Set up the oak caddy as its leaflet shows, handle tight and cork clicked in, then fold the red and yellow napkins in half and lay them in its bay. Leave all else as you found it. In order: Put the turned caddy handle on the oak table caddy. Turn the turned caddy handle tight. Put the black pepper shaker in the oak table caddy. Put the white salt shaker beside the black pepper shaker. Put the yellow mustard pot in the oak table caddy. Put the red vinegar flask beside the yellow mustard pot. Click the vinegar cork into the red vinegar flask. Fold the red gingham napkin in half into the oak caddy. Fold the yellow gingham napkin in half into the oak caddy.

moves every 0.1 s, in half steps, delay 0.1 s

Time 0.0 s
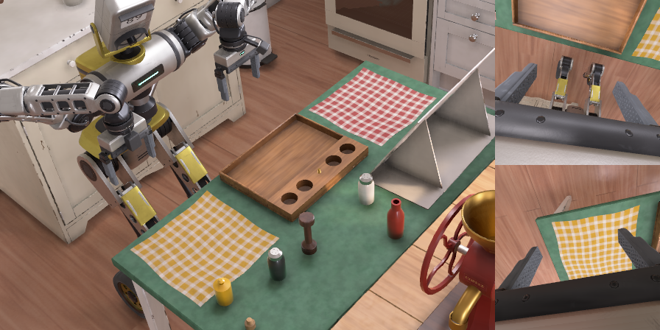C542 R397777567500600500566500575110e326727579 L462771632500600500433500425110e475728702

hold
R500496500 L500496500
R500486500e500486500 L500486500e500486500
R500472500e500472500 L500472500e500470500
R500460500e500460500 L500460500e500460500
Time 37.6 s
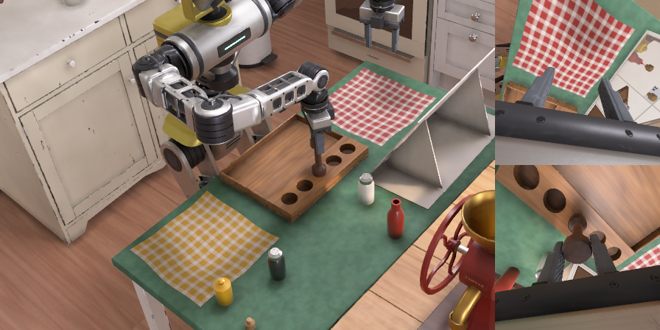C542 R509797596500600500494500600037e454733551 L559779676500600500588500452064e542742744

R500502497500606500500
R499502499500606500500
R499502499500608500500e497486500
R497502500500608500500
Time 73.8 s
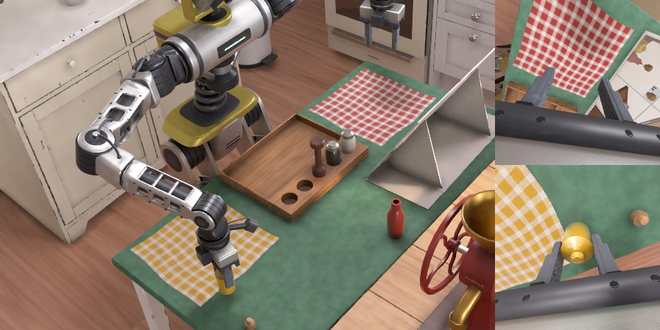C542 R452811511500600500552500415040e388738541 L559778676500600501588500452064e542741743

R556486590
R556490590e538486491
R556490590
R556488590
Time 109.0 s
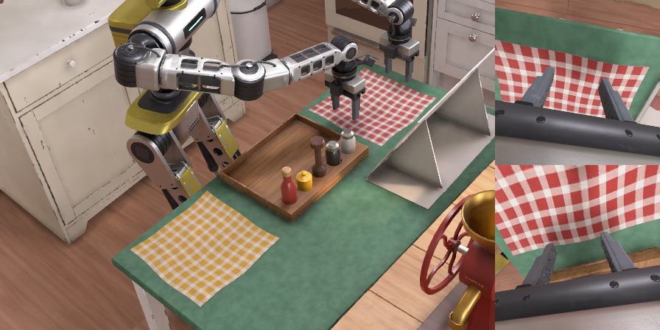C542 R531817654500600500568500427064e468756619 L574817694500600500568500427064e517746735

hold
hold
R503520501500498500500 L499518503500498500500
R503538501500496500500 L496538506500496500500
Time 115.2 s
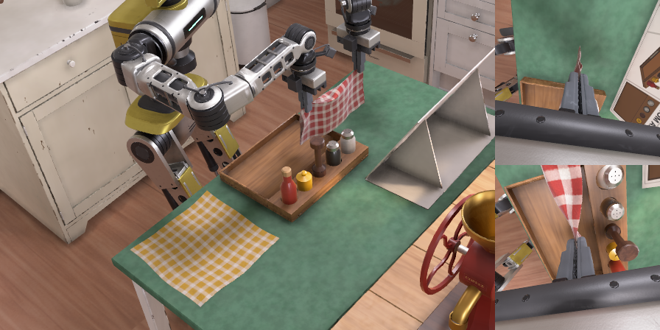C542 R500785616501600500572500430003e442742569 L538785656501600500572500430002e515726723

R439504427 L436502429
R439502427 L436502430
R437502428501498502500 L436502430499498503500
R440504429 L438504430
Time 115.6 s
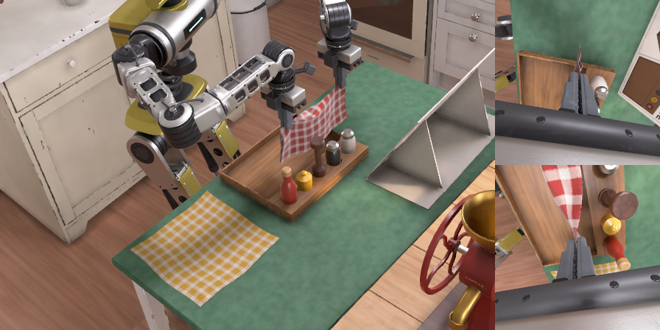C542 R486785600501600500572499431003e425743559 L524786641500600501572500430002e513726710

R450504440 L448504441
R462502456 L462502456
R480500476 L481500478
R494500492 L493500494
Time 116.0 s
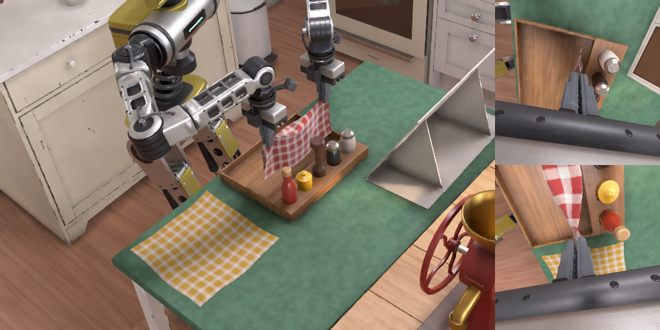C542 R476786589500600500573500431003e413744555 L514786629500600500572501431002e510727701

hold
L500500500
hold
R503510496 L505510497
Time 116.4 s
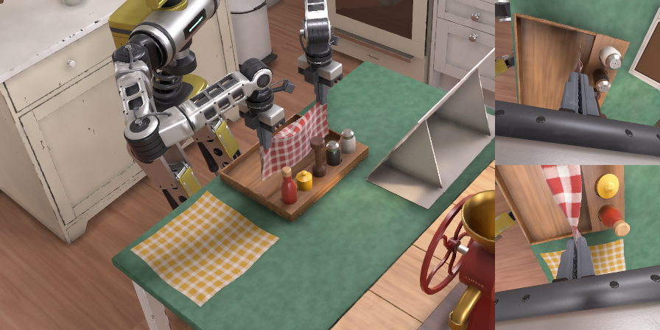C542 R476786588500600500573500431003e413744555 L514786629499600500572500431002e510727701

R508530489 L514530493501498497500
R509548487 L515546491
R505554491 L511552495
R493552503 L500552504
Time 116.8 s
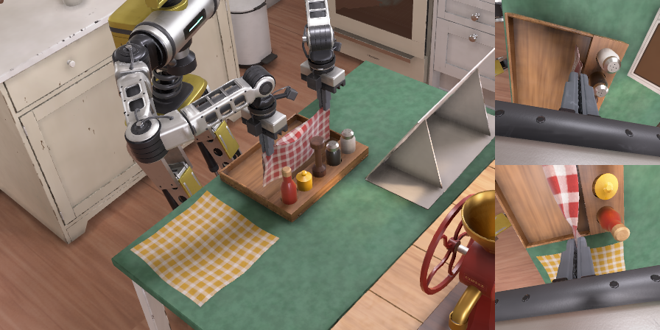C542 R478793586500600500573501431003e413747555 L516793627500600501573500432002e510731699

R479544516 L484544518
R470540525 L472540529
R466538531 L467538533e511502528
R465540534 L465540534
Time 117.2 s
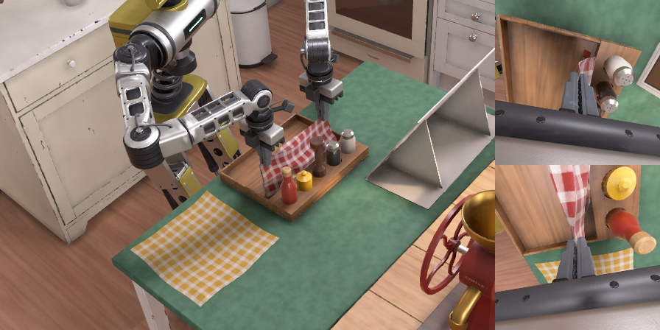C542 R473803590500600500573500431003e410750555 L512803632501600500573500432002e512734703

R464540532 L464540532
R466542531 L466542531
R469542528 L470542530
R473542526 L473544528
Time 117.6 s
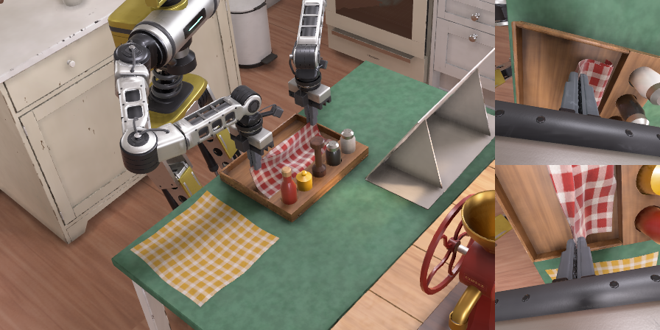C542 R466812597500600500573500431003e407754555 L505812639501600500573500432002e514736707

R473542524 L474544525
R475542523 L475540523
R477540522 L479538521
R483530517 L485530516
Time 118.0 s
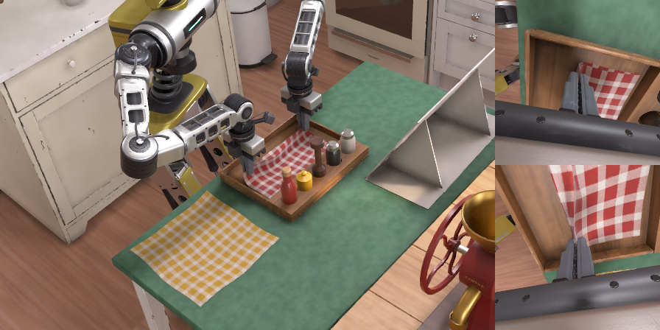C542 R460821602500600500573500431003e406758555 L499821644501600500573500432002e515740709

R490514507 L493516508
hold
R500500500
L500500500
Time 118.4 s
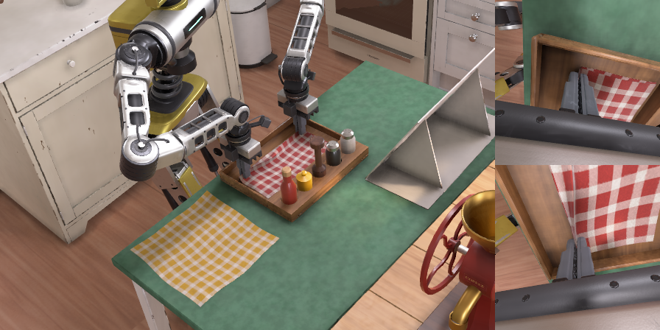C542 R458824604500600500573500431003e406759556 L498824645501600500573500432002e515741710

hold
hold
L500498500
hold
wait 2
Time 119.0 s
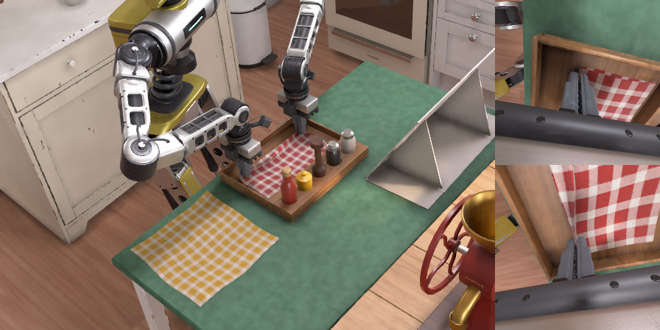C542 R458824604500600500573500431003e406759556 L498824645501600500573500432002e515741710

R500500500500500500510 L500500500500500500510
hold
hold
hold
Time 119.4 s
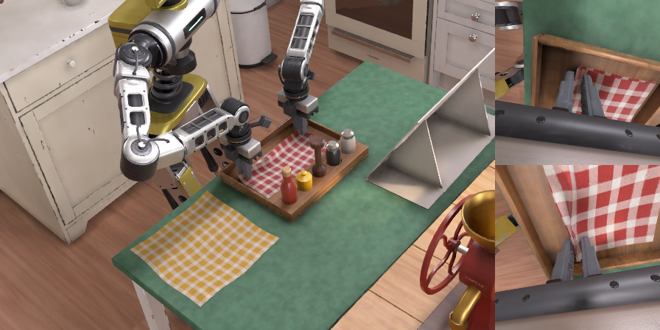C542 R458824604500600500573500431013e406759556 L498824645501600500573500432012e515741710

R495498503 L495498504
R487492510 L488490512
R482482517 L482482517
R480472518 L480472518
R491458509498500501540 L491458509500500500540
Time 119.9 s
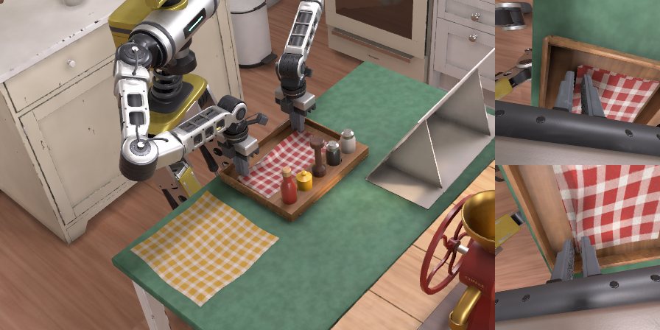C542 R455821607500600500573500431013e405758555 L495821648501600500573500432012e515739712

R510440493498500501540e508468494 L507440492500500500540
R528428476500498500540 L527428476500500500540
R541424461500500500518 L541424461
R545432459 L544430457499500503500
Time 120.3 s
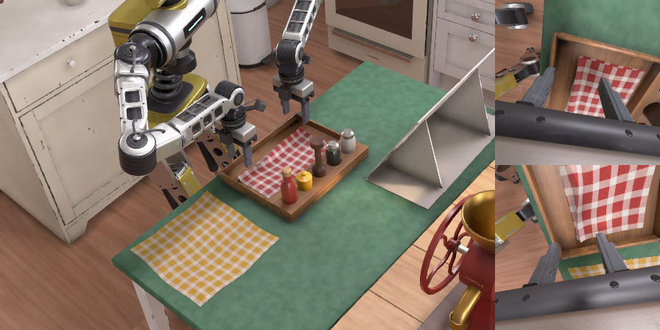C542 R458807604500600499573499432064e406751554 L498807645501600500573499432064e515732712

R539446466 L537444465
R527464478 L525464477
R511482490
R501496497
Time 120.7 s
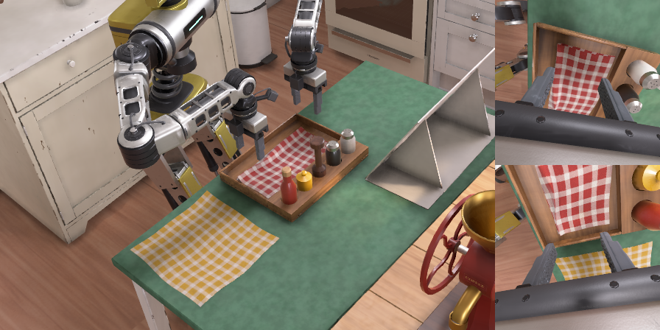C542 R466797597500600500573500431064e408748554 L505797639500600500573500432064e514729710

hold
L500500500
B500500497
B500500489
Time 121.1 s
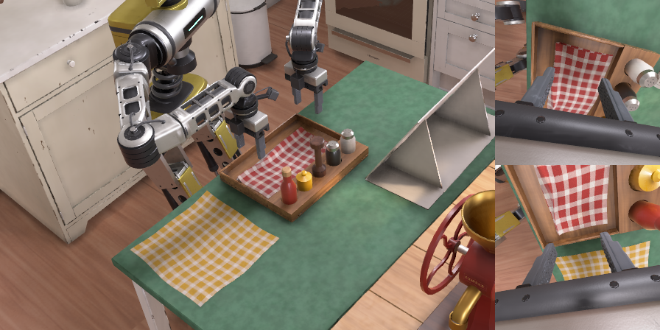C542 R465797597500600499573500431064e408748554 L505797639500600500573500431064e514729709

B500500477
R499500498 L499500498 B500500464
B500500451
R499500498 L499500498 B500500441
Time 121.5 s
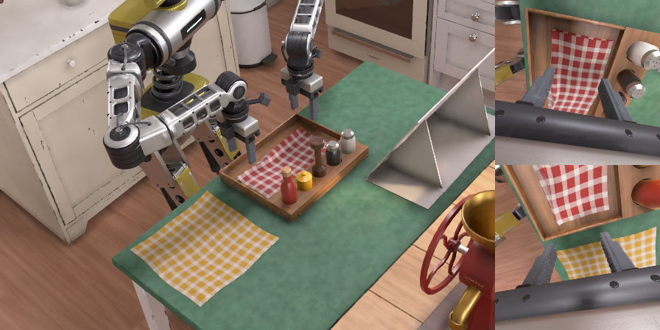C542 R456797592500600499565500424064e395748555 L500797629500600500565500424064e516729698

L499500498 B500500434
B500500429
L500500500500502500500 B500500425
L500500500 B500500424
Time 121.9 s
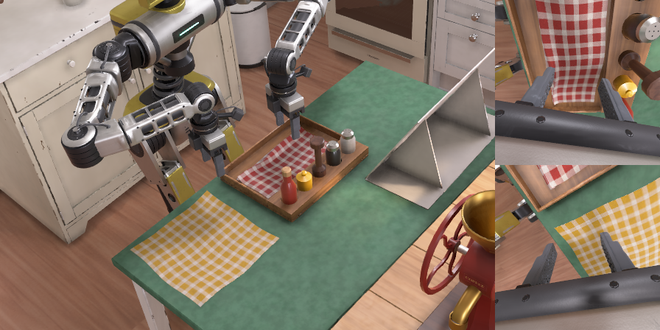C542 R436797583500600499548499412064e368748560 L486797611500600500548500412064e517729675

B500500425
B500500429
B500500435
B500500444
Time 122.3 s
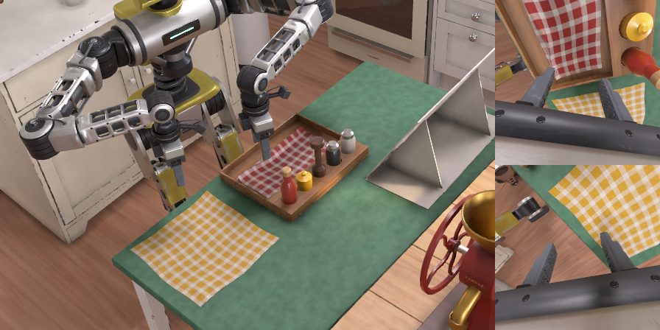C542 R414797580500600499528499404064e343748572 L468797595500600500527500404064e512729652

B500500454
B500500466
L502500501 B500500479
B500500491
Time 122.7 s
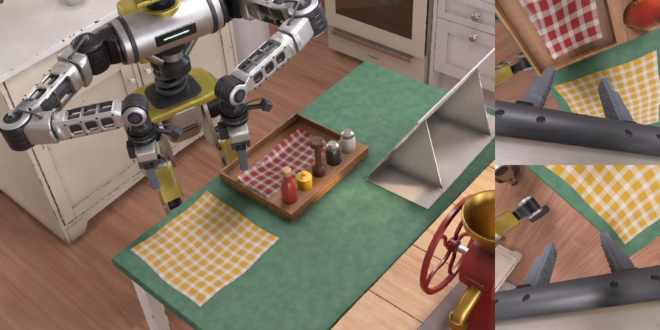C542 R402797580500600499517500402064e331748580 L459797589500600500517500401064e508729640

R503500499 L504500502500498500500
L502500501
hold
hold
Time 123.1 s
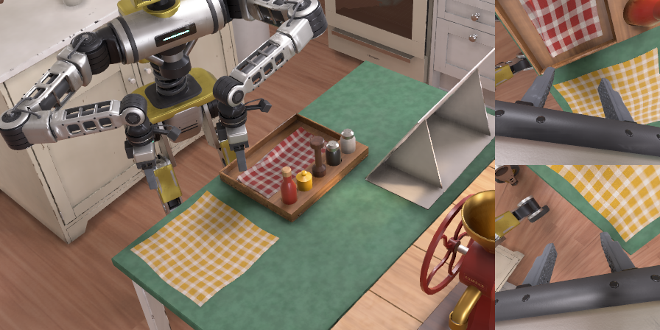C542 R403797579500600499517500401064e331748580 L459797589500600500517500402064e508729640

R504510475500492500500 L498510490500492500500
R509520448500484500500 L495520479500484500500
R512528425500476500500 L493528467500476500500
R516532414500470500500 L491532461500472500500
